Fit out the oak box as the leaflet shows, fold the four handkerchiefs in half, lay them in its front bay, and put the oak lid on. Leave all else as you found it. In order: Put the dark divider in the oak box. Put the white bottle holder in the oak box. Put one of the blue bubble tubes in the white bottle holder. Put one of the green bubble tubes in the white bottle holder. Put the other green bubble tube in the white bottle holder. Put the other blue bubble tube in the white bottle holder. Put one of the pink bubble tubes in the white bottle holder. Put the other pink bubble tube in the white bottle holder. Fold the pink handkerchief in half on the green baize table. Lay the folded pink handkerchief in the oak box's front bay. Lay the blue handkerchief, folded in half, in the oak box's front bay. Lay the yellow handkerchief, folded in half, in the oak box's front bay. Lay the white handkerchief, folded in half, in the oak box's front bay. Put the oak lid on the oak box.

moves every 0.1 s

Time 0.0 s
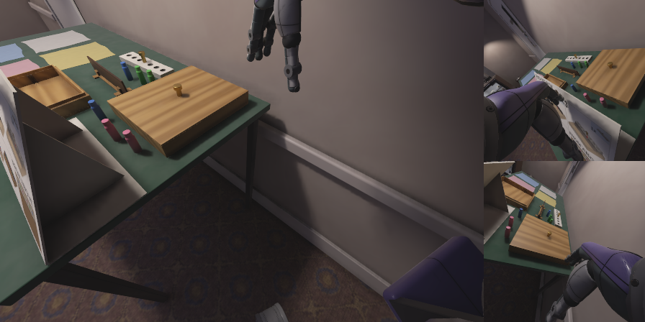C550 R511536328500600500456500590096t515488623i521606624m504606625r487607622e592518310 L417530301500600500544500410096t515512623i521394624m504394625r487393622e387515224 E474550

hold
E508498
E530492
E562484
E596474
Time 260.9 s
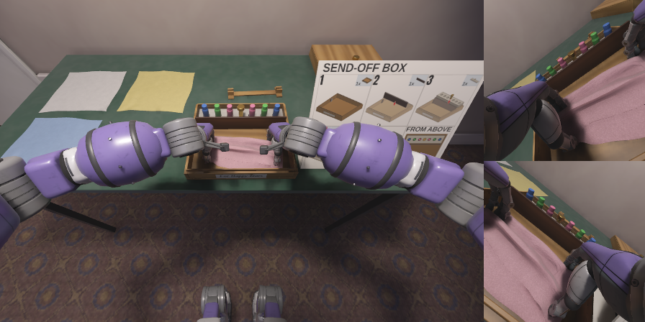C558 R525627339499600503489497599078t515499624i521592625m504594625r487592622e594572277 L473627339500600502501502400058t515491624i521419625m504417625r488423622e407570278 E500558

R500502497t500506501
R501502498i500498500r500497500
R501502498500500500500t500502500r500498500 Lt500498500
R501502498t500501500
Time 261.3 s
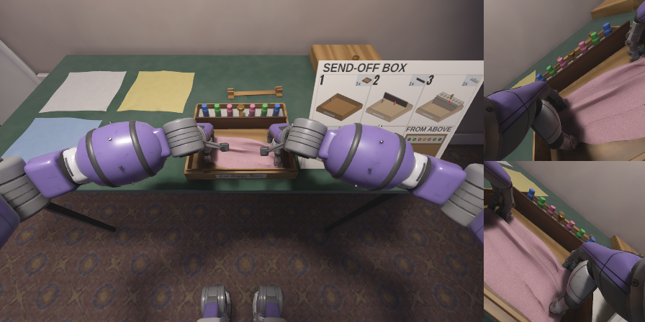C558 R525626338499600502489498599071t515503625i521588626m504591625r488586622e595572276 L473627339500600502501502400058t515491624i521419625m504417625r488423622e407570278 E500558

R501502498r500498500
R501502498500499499500m500499500 Li500501500m500501500
R501502498 Lr500501500
R501502498t500499500r500499500
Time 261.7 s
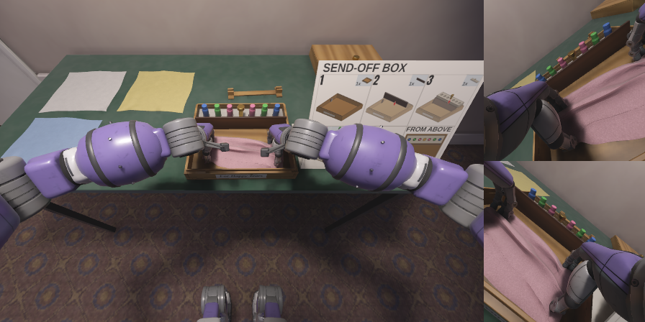C558 R526626338500600502488498599070t515504625i521588625m504590625r488585622e595572276 L473627339500600502501502400057t515491624i521419625m504417625r488423622e407570278 E500558

hold
R501502499
hold
hold
R501498499t499498500 L500497501
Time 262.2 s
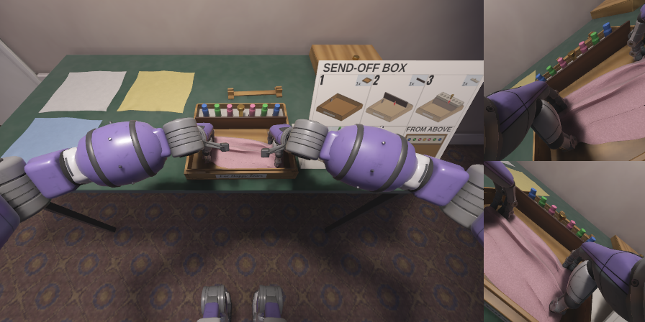C558 R526626337500600502488498599070t516504625i521588625m504590625r488584622e595572276 L473627339500600502501502400057t515490624i521419625m504417625r488424622e407570278 E500558

R501494499 L500493500
R500491500 L500490501
R499490500t500497499i500506500m500504500r500510500 L500490500t500504500i500493500m500495500r500489500
R499489501 L500490501t500509500i500488500m500490500r500483500
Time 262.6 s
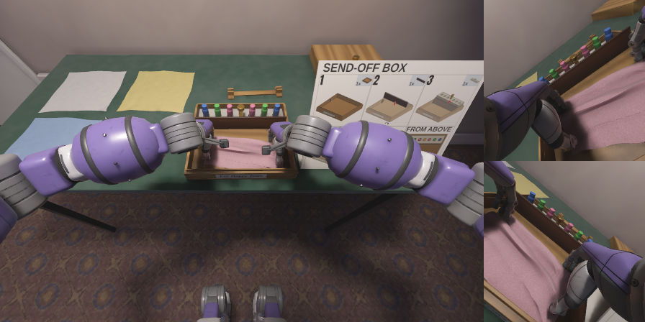C558 R526623337500600502488498599075t515501625i521591626m504592625r488589622e596571276 L473623339500600502501502400060t515491624i521416625m504415625r488418622e406569279 E500558

R499489502499501500500 L500489501r500486500
R498486504499503500500e497493508 L500486501499500500500r500493499
R496483505499505500500 L500483501
R496481506499506500500 L500481501499500500500
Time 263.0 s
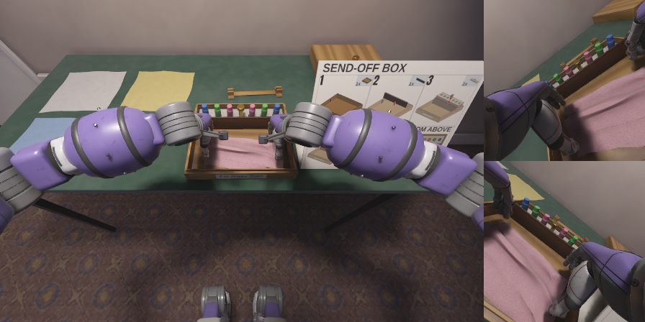C558 R525617339500600501493499600079t515500624i521594625m504594625r488594622e595568279 L473617340500600501501501400075t515498624i521408625m504408625r488408621e406567280 E500558

R496482506499505500500 L500481501499500500500e498489506
R497485506499504500500 L501484501499500500500
R498489504499503500500 L501489501
L501495501
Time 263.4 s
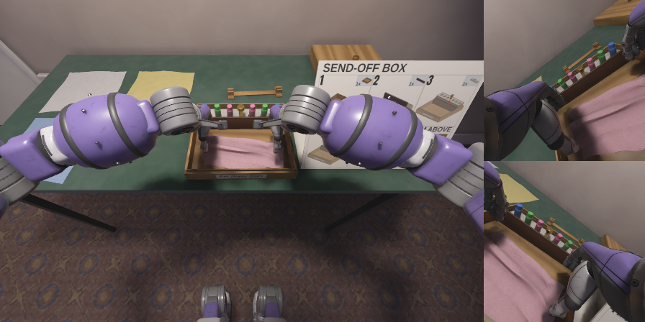C558 R524611341500600500499500600079t515500624i521594625m504594625r488594622e592567282 L474611340500600500501500400075t515498624i521408625m504408625r488407621e405564282 E500558

hold
R500500500 L500500500
hold
R499500500t500505500i500498500m500497500r500498500
R493502500t500510500i500492500m500492500r500492500 L498500500
R487505500t500507500i500488500m500488500r500488500 L496499500
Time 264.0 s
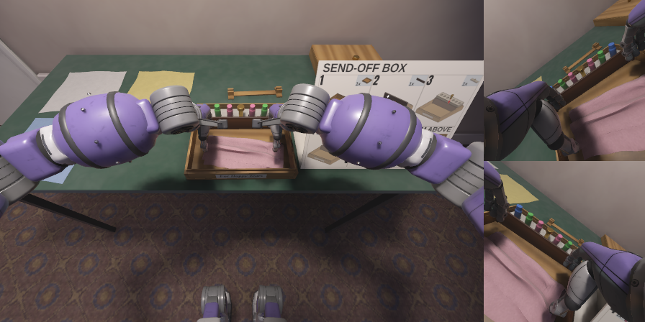C558 R523611341500600500499500600072t515504624i521591625m504590625r488591622e591567283 L473611340500600500501500400075t515498624i521408625m504408625r488407621e405563282 E500558

R479509499501501500500t500506500m500495500r500495500 L494499500
R472510499t500505500m500495500r500495500 L493499500
R468511499501500500500t500505500i500499500m500499500e474509511 L491499500
R467512499t501512500i500495500m500496500e473508510 L490498500
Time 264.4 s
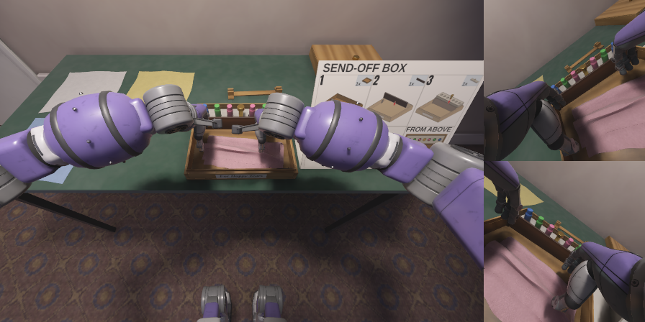C558 R512615340500600501499499600056t515511624i521582625m504583625r488583622e582571286 L470610340500600500501500400075t515498624i521408625m504408625r488407621e403563280 E500558

R472512499501500500500t500502500i500498500m500499500e476508507 L489498500499500499500
R478512499t500499500i500501500 L489497500
R488513499i500502500 L489498500
R494514500 L489498500
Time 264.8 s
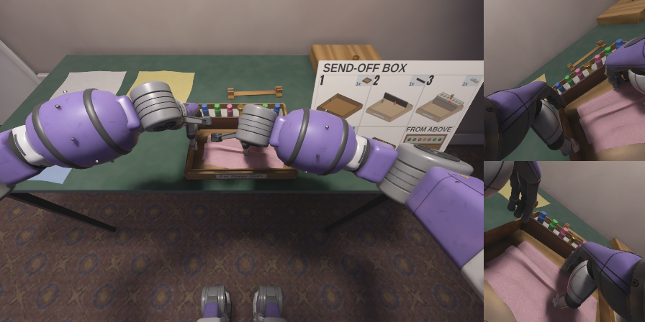C558 R503620340500600501499499600052t515514624i521581626m504581625r488582622e574574288 L466609340501600500501500400075t515498624i521408625m504408625r488407621e400561278 E500558

R499513500 L491499500
R500511500t500499500 L492499500
R501508500 L493499500
R500507499 L494499500
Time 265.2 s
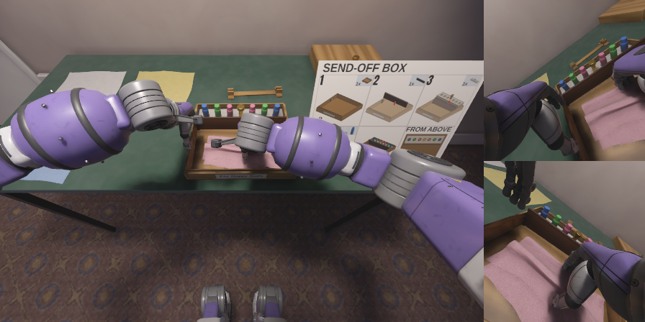C558 R502625340500600501499499600053t515513624i521581625m504581625r488582622e573576287 L462609340501600499501499400075t515498624i521408625m504408625r488407621e397560276 E500558

R500507500 L496499500
R500507500 L497499500
R500504500
L499500500
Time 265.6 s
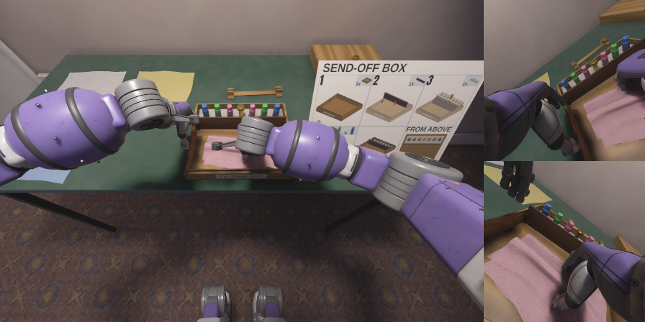C558 R502627340500600502499498600054t515512624i521581625m504581625r488582622e573577286 L461608340500600500501500400075t515498624i521408625m504408625r488407621e396559275 E500558

hold
hold
R500502502i500501500
R500502505t500500501
R500502506
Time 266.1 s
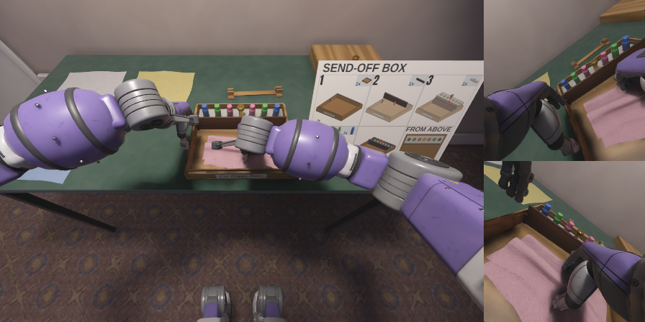C558 R502627341500600501499499600055t515511624i521581625m504581625r488582622e573577287 L461608340500600500501500400075t515498624i521408625m504408625r488407621e396559275 E500558

R501502506
R501502506t501502500i500499500r500498500
R501502506t501507500i500497500m500498500r500494500
R500502506t501513499i500494500m500496500
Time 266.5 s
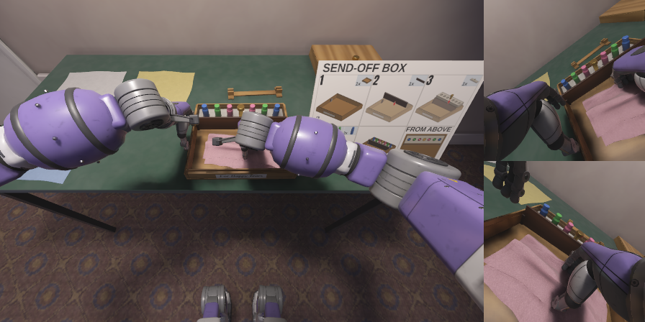C558 R502627343500600501499499600056t515509625i521580625m504581625r488580622e572577287 L461608340500600500501500400075t515498624i521408625m504408625r488407621e396559275 E500558

R500502506t501517498i500492499m500496499
Rt501513498m500496499r500496500
Rt500506499i500495499m500495499r500494500
Rt500501500i500498500m500496500r500494500
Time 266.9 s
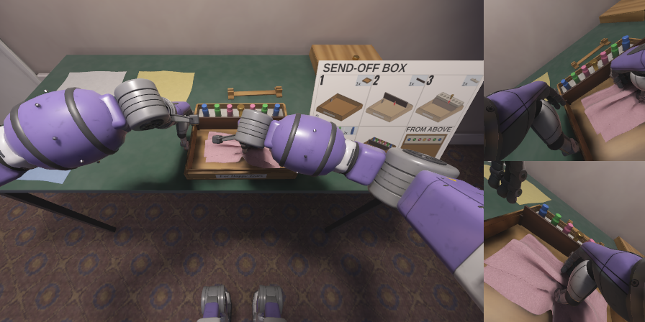C558 R502627345500600501499499600035t516524623i521572624m504576624r488573622e572576287 L461608340500600499501499400075t515498624i521408625m504408625r488407621e396559275 E500558

Rt500498501r500495500
hold
Rt500497501i500501501m500500501r500499500
R500501497t499489502i500509502m500508502r500510501
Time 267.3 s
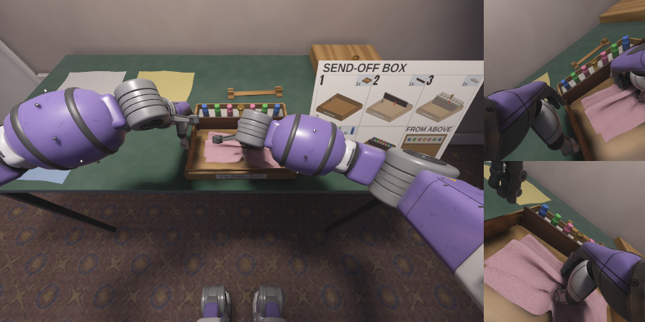C558 R502627345500600502499498600034t516523624i521572625m504574625r488569622e572576287 L461608340500600500501500400075t515498624i521408625m504408625r488407621e396559275 E500558

R500501495t499476502i500520502m500521501r500524501
R500502495t500474501i500524500m500521501r500529500
R501503496t500475498i500519499m500519499
R501503496t501481497i500511499r500511498
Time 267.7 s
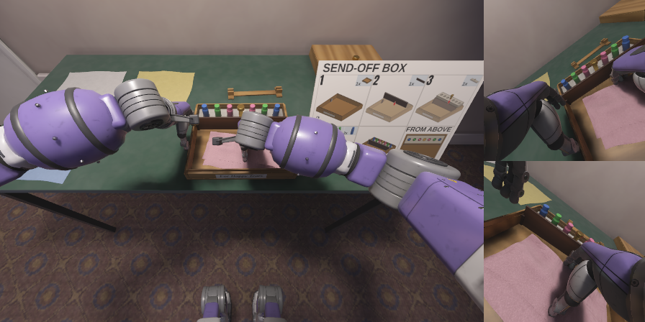C558 R502627343500600501499499600087t515496625i521599626m504598626r488598622e572577287 L461608340500600499501499400075t515498624i521408625m504408625r488407621e396559275 E500558

R500502496t501486497
R500501497
R500500497r500501500e502498501
R500500497t500504502
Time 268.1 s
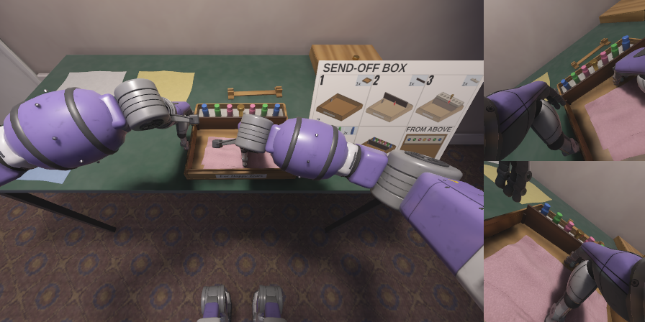C558 R502627342500600502499498600096t516486622i521601626m504601625r487601621e573577287 L461608340500600499501499400075t515498624i521408625m504408625r488407621e396559275 E500558

R500500497t499506502
R500500498t499507502
R500500498t499506502
R500501498
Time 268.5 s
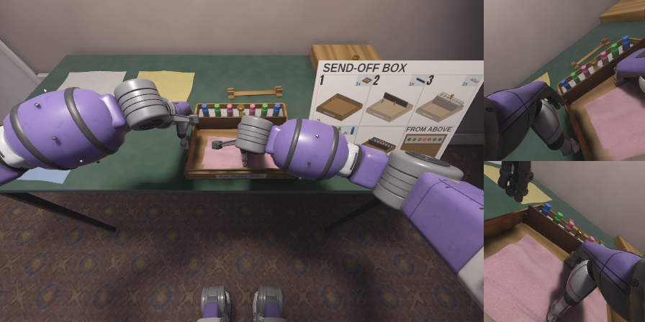C558 R502627341500600501499499600095t515491624i521601626m504601625r487602621e573577287 L461608340500600500501500400075t515498624i521408625m504408625r488407621e396559275 E500558

R500501498t500504501
R500501498
R500501498t500502500i500501500
R500501499500500500500t500504501i500499500m500499500r500495500
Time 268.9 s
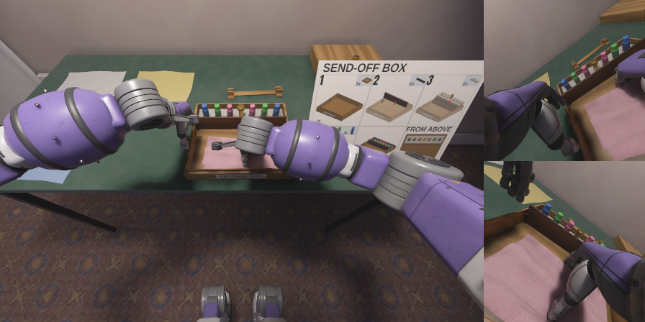C558 R502627340500600501499499600092t515494625i521601626m504601625r487601621e573577286 L461608340500600500501500400075t515498624i521408625m504408625r488407621e396559275 E500558

Rt500507502i500497501m500497500
Rt501509502i500497501
Rt501508501
Rm500499500r500499500
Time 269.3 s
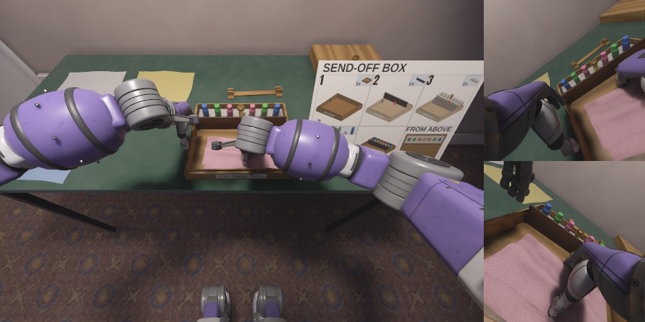C558 R502627340500600501499499600084t515499626i521597627m504598625r488597621e573577286 L461608340500600500501500400075t515498624i521408625m504408625r488407621e396559275 E500558

Rt500504501
Rm500499500r500499500
Rt501500500i500501500r500499500
R501499500t500499499
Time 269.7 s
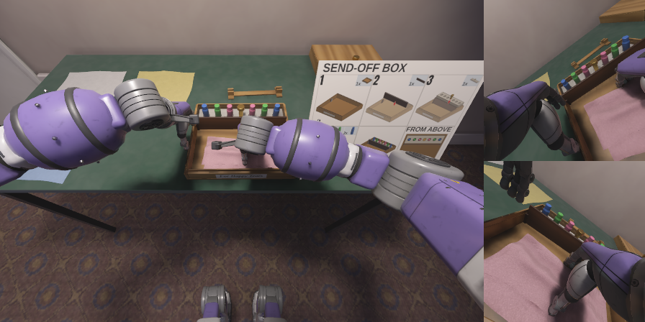C558 R502627340500600501499499600082t515500626i521598627m504597625r488596621e573577286 L461608340500600500501500400075t515498624i521408625m504408625r488407621e396559275 E500558

R501496500
R500494501
R500494500t500493499i500503499m500504500r500506500
R500496500
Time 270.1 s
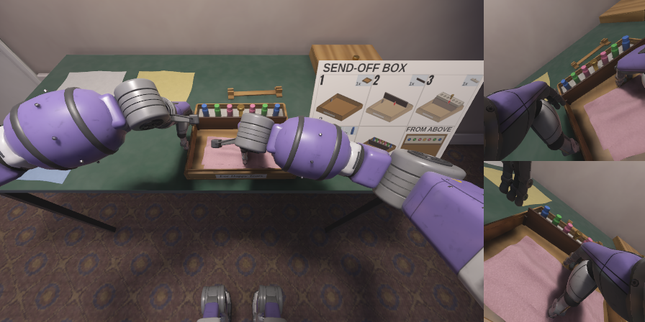C558 R502624340500600501499499600088t515495625i521598627m504599625r488599622e573576287 L461608340500600499501499400075t515498624i521408625m504408625r488407621e396559275 E500558

R500498500m500503500
hold
hold
R503500499499500500500t500504500i500502499m500495500r500494500
R506499499t500510500i500496499m500490500r500489500
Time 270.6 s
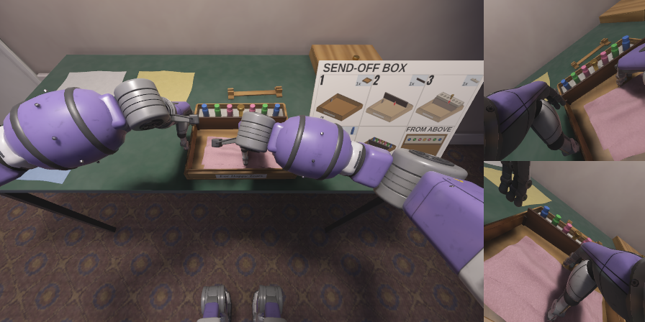C558 R503624340500600500499500600087t515495625i521597627m504598625r488598621e574576287 L461608340500600500501499400075t515498624i521408625m504408625r488407621e396559275 E500558

R509499499498500500500t500511500i500495499m500488500r500488500
R508500499t500510500m500488500r500488500
R508500499498500500500t500510500i500494499m500488500r500489500
R508500498t500510500i500491500m500495500r500495500
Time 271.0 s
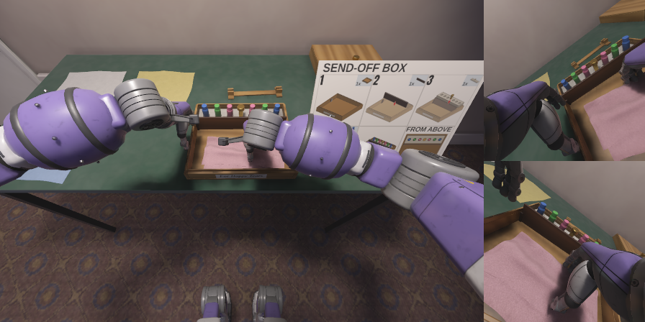C558 R507624339500600498499502600062t515509625i521589626m504583625r488583621e577575286 L461608340501600499501499400075t515498624i521408625m504408625r488407621e396559275 E500558

R508499498498500500500i500490500m500495500r500496500
R508499498t500502500i500496500
R508499499499500500500t500502500i500497500r500498500
R508500499498500500500
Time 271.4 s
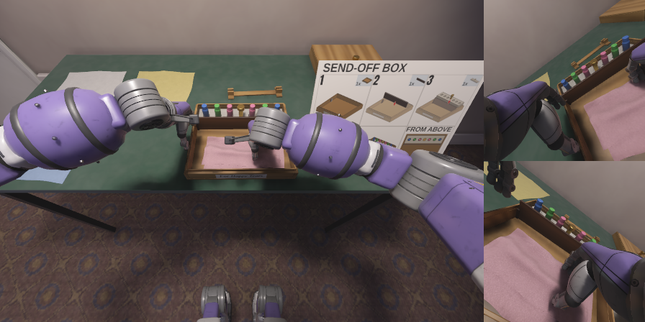C558 R510623338500600496499504600052t515514625i521582626m504580625r488580621e580575285 L461608340500600499501499400075t515498624i521408625m504408625r488407621e396559275 E500558

R508500499498500500500t500509499i500495499m500497499
R508499499498500500500t500499500i500500499m500499500e507495500
R508499498t500498500i500499500m500501500e507495500
R508499499499500500500t500496500
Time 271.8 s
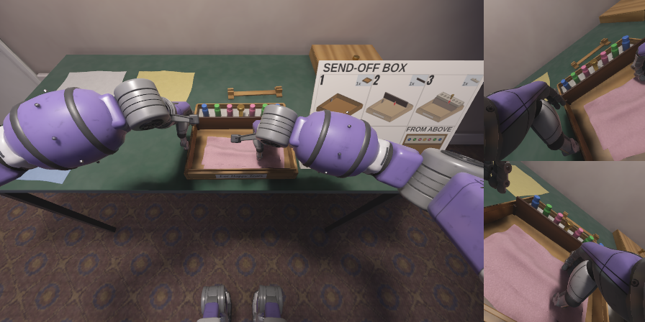C558 R513623337500600494499506600050t515515625i521580625m504579625r488580621e583573284 L461608340500600499501499400075t515498624i521408625m504408625r488407621e396559275 E500558

R508501499498500500500m500501500
R507501499498500500500
R505503499
R503505500
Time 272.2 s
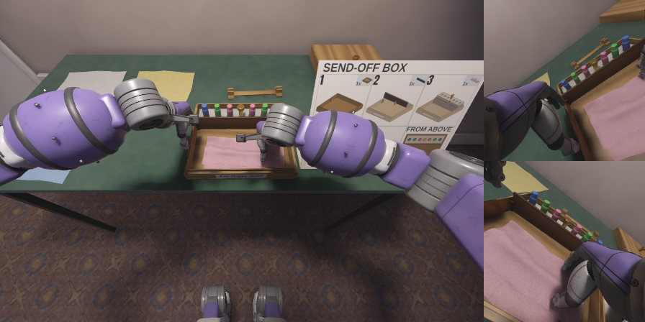C558 R516624337500600492499508600050t515514624i521579626m504580625r488580621e585573283 L461608340500600500501500400075t515498624i521408625m504408625r488407621e396559275 E500558

R501507500
R500507500
R500505500
hold
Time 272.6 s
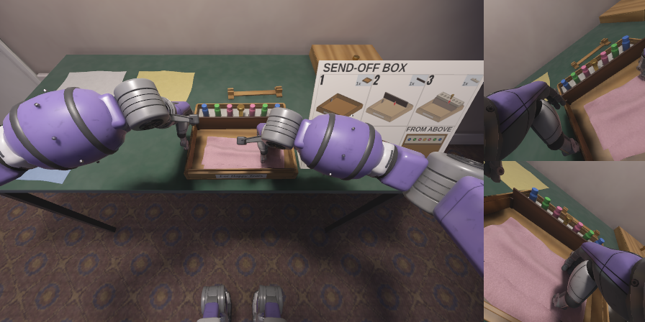C558 R516626337500600492499508600050t515514624i521579626m504579625r488580621e585573283 L461608340500600500501500400075t515498624i521408625m504408625r488407621e396559275 E500558

R500501499
hold
R500501500i501500500
R500501503
R500501506
R500501508
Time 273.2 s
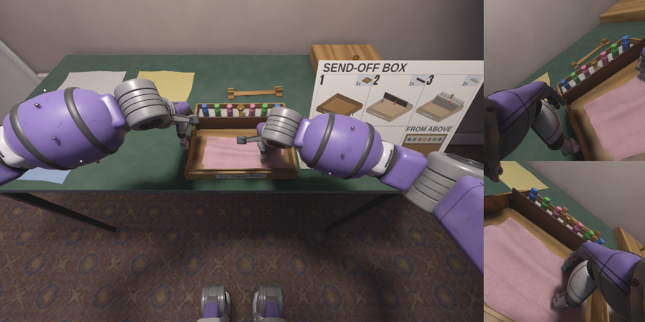C558 R516626338500600492499508600049t515514624i521578625m504579625r488580621e584573283 L461608340500600500501500400075t515498624i521408625m504408625r488407621e396559275 E500558

R500501509i500502500
R500501509
R500501509
R500501509
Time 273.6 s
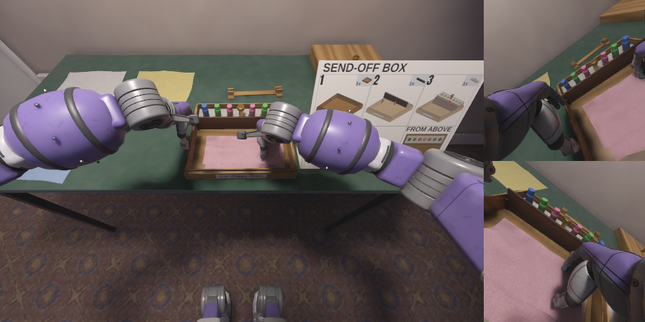C558 R516626342500600492499508600049t515514624i521578625m504579625r488580621e583573284 L461608340500600500501500400075t515498624i521408625m504408625r488407621e396559275 E500558

R500501509i500503500
R500501509
R500501509
R500501509
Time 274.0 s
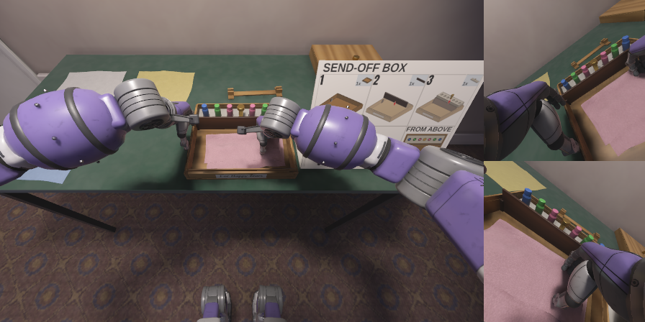C558 R516626345500600492499508600050t515514624i521579625m504579625r488580621e582573285 L461608340500600500501500400075t515498624i521408625m504408625r488407621e396559275 E500558

R500500508m500501501
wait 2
Ri500499500
Rm500502500
L501500500t500495500i500503500m500503500r500503500
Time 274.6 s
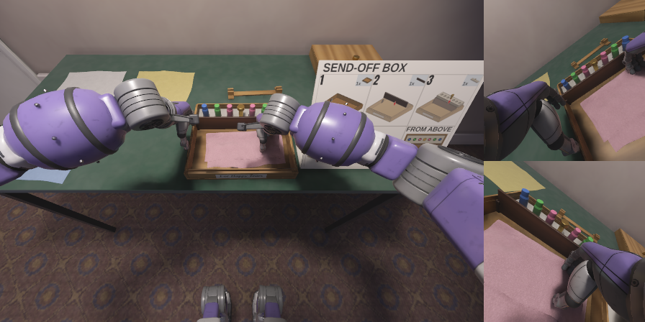C558 R516626347500600492499508600050t515514624i521580625m504579626r488580621e581572286 L461608340500600500501500400075t515498624i521408625m504408625r488407621e396559275 E500558

L506502498502505500500t500489500i500508500m500509500r500509500
L512505496504510500500t500486500i500512500m500512500r500512500
L515507494506513499500t500487500i500512500m500512500r500512500
L517507494506515499500t500489500i500512500m500512500r500512500
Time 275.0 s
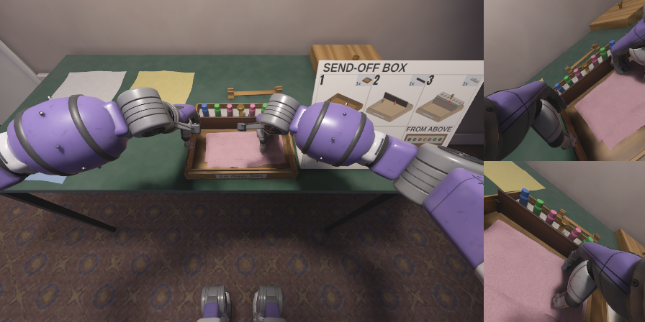C558 R516626347500600492499508600050t515514624i521580625m504580625r488580621e581572286 L465610339501600505489505401050t515485624i521419625m504419625r488419621e396561274 E500558

L517507494506515499500t500491500i500511500m500511500r500511500e497501496
L516508495506514499500t501496500i500503500m500501500r500505500
L512510496505511499500t500502500i500501500m500501500
L507513497503507499500t500498500i500502500m500503500r500502500
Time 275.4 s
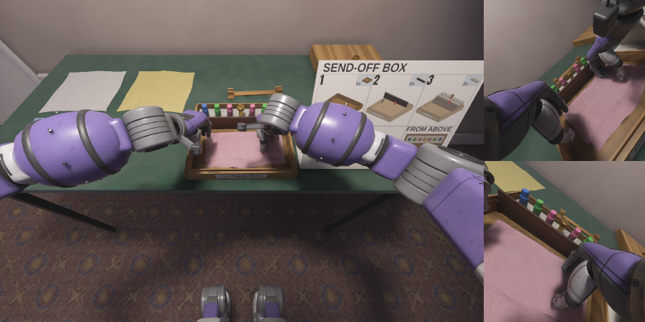C558 R516626347500600492499508600050t515514624i521580625m504580625r488580621e581572286 L472613337504599512470513406036t515478624i521427625m504426625r488428621e395562272 E500558

L503515499t500493499i500507499m500504499r500502500
L501516500t500499500i500502500m500502500
L501515500500500500500t500497500i500502500m500501500
L500515500t501489498i500506499m500504500
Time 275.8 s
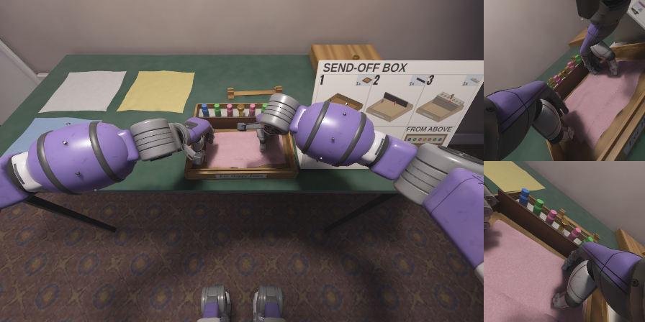C558 R516626347500600492499508600050t515514624i521580625m504580625r488580621e581572286 L472620337504599513467514407029t515475624i521431625m504430625r488430621e396565271 E500558

L500512500t500498500i500501500m500501500
L500510500t500503501i500498500
L500508500
L500507500
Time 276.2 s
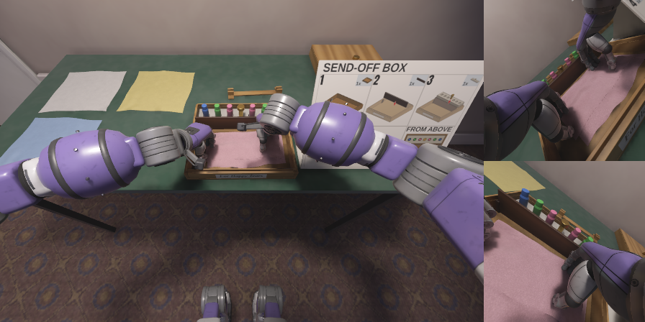C558 R516626347500600492499508600050t515514624i521580625m504580625r488580621e581572286 L473624337504599513467514407027t515474624i521432625m504431625r488430621e397567271 E500558

L500506500t500502500
L500506500
L500504500
hold
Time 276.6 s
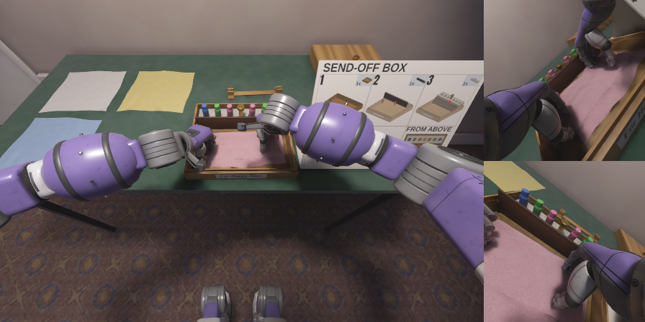C558 R516626347500600492499508600050t515514624i521580625m504579626r488580621e581572286 L473626337504599513467514407029t515475624i521431625m504431625r488430621e398568270 E500558

Rm500500501
Rm500500501
Rm501500500
Rm500501500 L500502498
L500502495
L500502493
L500501493t500503501
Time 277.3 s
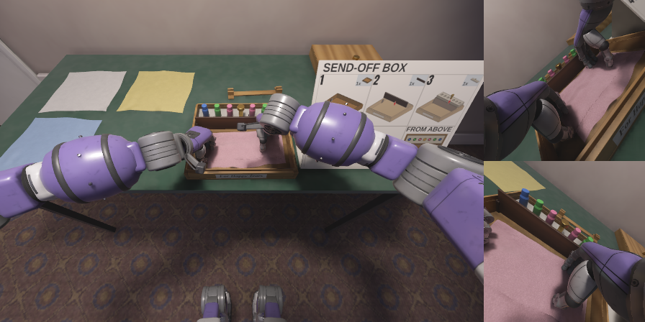C558 R516626347500600492499508600050t515514624i521580625m504579625r488580621e581572286 L473626335504599513467514407027t515473624i521431625m504431625r488430621e397568269 E500558

L499501494
L499501493t500504501
L500501493
L500501493t501504500
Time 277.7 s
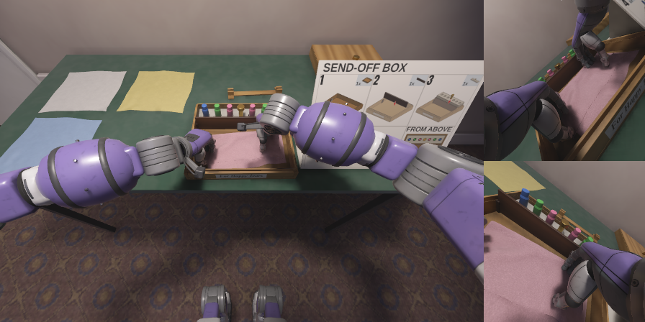C558 R516626347500600492499508600050t515514624i521580625m504579625r488580621e581572286 L473626333504599513467514407028t515474624i521431625m504431625r488430621e396568268 E500558

Rm500500499 L500502493
L499502494t501504501
L500501496e498497500
Lt500505501
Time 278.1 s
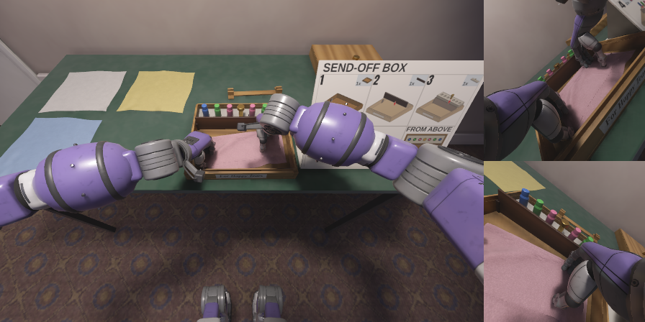C558 R516626347500600492499508600050t515514624i521579625m504579625r488580621e581572286 L473626331504599513467514407028t515474624i521431625m504431625r488430621e396568267 E500558

Rm500500501 Lt500505501
hold
L499502499
Rr500497500 L499501499t500508500i500496500m500496500r500496500
R500496500t500506500i500497500m500499500r500494500 L499497500t500514500i500492500m500491500r500492500
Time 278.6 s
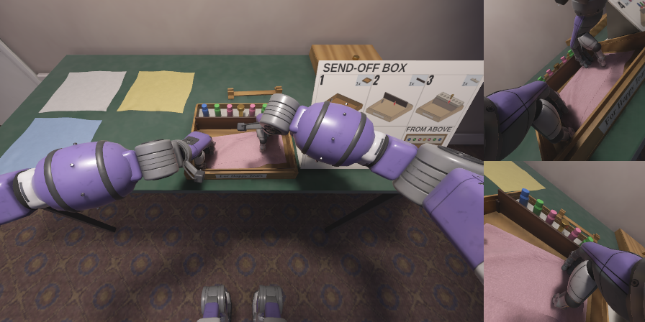C558 R516626347500600492499508600050t515514624i521579625m504579625r488579621e581572286 L473626330504599513467514407034t515478625i521429625m504429625r488428621e395568268 E500558

R500492499t500501500i499500500r500498500 L500493501t500515500m500492500
R500490499t500506500i500497500m500498500r500496500 L500489501t500508499
R500490499t500499500i500499500r500502500e502493504 L500489501t500498500m500499500
R500490499m500499500 L500489503500499500500t500495500
